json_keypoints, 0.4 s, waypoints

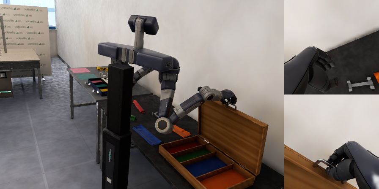R 317 -524 1295, 59 -21 -78, 73 -27 63, 4, tips 15 37 125, 21 56 126, 4 56 125, -12 56 122, -27 58 109. L 612 148 1164, -9 -1 -100, -99 8 9, 28, tips 15 -25 124, 21 -69 125, 4 -68 125, -12 -69 122, -28 -71 109. Base. Camera -1058 -931 1799, 73 58 -35, 64 -76 8
{"right": {"points": [246.2, -497.8, 1388.6, 308.1, -520.4, 1287.6, 325.3, -526.8, 1302.3], "thumb": [14.9, 37.4, 124.7], "index": [20.9, 55.9, 125.6], "middle": [3.9, 56.0, 125.2], "ring": [-12.4, 56.4, 122.0], "little": [-27.3, 58.2, 109.4]}, "left": {"points": [622.4, 149.4, 1283.1, 587.8, 149.9, 1165.7, 635.7, 146.3, 1161.5], "thumb": [15.0, -25.3, 124.1], "index": [21.0, -68.5, 125.1], "middle": [4.1, -68.4, 125.1], "ring": [-12.4, -68.7, 121.7], "little": [-27.9, -71.0, 109.2]}, "base": [0.0, 0.0, 0.000]}

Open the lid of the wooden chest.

{"right": {"points": [257.4, -501.9, 1390.8, 318.5, -524.4, 1289.3, 335.6, -530.7, 1303.7], "thumb": [14.4, 37.7, 124.4], "index": [21.2, 55.9, 124.7], "middle": [3.9, 55.2, 124.5], "ring": [-12.5, 56.3, 122.0], "little": [-28.0, 58.1, 109.3]}, "left": {"points": [622.1, 149.8, 1283.3, 587.5, 150.1, 1165.9, 635.4, 146.4, 1161.7], "thumb": [14.9, -25.4, 124.1], "index": [21.0, -68.3, 125.0], "middle": [4.1, -68.7, 125.1], "ring": [-12.9, -68.4, 122.0], "little": [-27.8, -71.2, 109.2]}, "base": [0.1, -0.2, 0.000]}
